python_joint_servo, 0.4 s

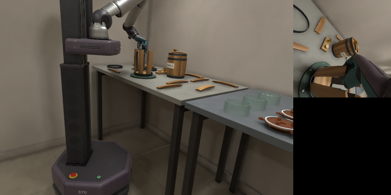R joints -34 54 57 106 93 -90 -72, 295 359 973, 12 -42 -90, 98 21 3, 0, tips 11 38 121, 16 56 123, 7 45 62, -10 43 56, -22 41 51. Torso joints 747. Base. Camera 332 -1135 1073, 1 96 -29, 100 1 6
arm.servo_j([-0.592, 0.940, 0.995, 1.858, 1.615, -1.567, -1.259])
arm.gripper.move(0.000)
arm.move_thumb(0.011, 0.038, 0.121)
arm.move_index(0.016, 0.056, 0.123)
arm.move_middle(0.007, 0.045, 0.062)
arm.move_ring(-0.010, 0.043, 0.056)
arm.move_little(-0.022, 0.041, 0.051)
torso.move(0.747)
base.move(0.000, 0.000, 0.000)

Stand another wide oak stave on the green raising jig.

arm.servo_j([-0.564, 0.911, 1.038, 1.860, 1.636, -1.589, -1.291])
arm.gripper.move(0.036)
arm.move_thumb(0.015, 0.009, 0.124)
arm.move_index(0.015, 0.085, 0.125)
arm.move_middle(0.007, 0.044, 0.073)
arm.move_ring(-0.010, 0.040, 0.064)
arm.move_little(-0.022, 0.040, 0.056)
torso.move(0.748)
base.move(0.000, 0.001, 0.001)
